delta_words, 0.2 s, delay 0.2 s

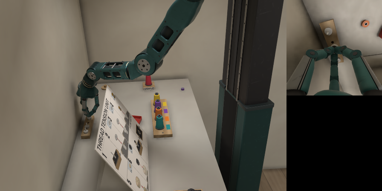R -302 748 1224, -9 99 -6, 72 2 -69, 0, tips 0 -8 152, 7 4 152, -7 4 152. Base. Camera 822, -3 48 88, 100 6 0

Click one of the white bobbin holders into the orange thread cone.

R right 78 up 31 away 5 tipnear 1 cw 15 tipright 2 open 2t500514492i482489488m517490488
